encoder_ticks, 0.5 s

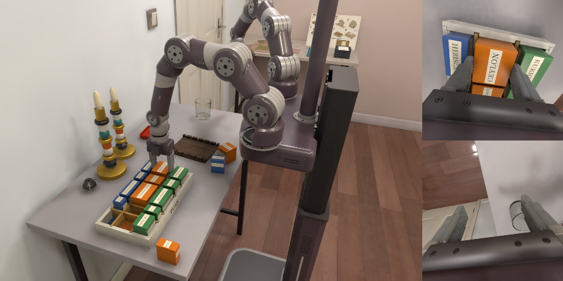R joints 51 33 23 76 0 47 -51, 353 -547 239, 0 0 -100, 0 100 0, 94. L joints -6 41 33 88 0 18 96, 442 148 89, 0 0 -100, -100 -1 0, 64. Torso joints 913. Base. Camera -69 995 813, 29 -80 -53, -94 -35 1
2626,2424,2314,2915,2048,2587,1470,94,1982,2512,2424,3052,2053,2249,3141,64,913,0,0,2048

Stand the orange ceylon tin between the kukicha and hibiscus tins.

2625,2424,2314,2915,2048,2587,1470,94,1981,2512,2424,3052,2051,2250,3143,79,913,0,0,2048
